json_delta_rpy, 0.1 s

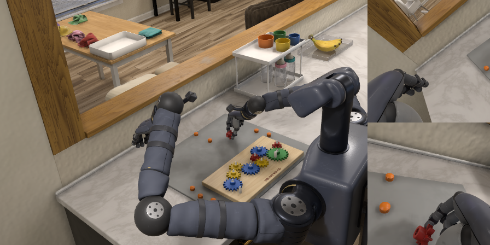R 613 -376 40, 19 21 -96, 82 -57 4, 15, tips 15 25 124, 15 67 125, 7 44 63, -10 42 56, -22 42 51. L 540 159 320, 0 0 -100, -99 13 0, 96, tips 15 12 123, 21 -106 124, 4 -106 125, -13 -107 122, -28 -104 102. Base. Camera -274 998 1109, 55 -66 -52, -80 -59 -10

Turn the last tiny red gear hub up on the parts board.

{"right": {"position": {"x": -0.5, "y": -0.4, "z": -0.1}, "rotation": {"roll": 3.1, "pitch": -2.1, "yaw": -0.1}, "grip": 0.00}}
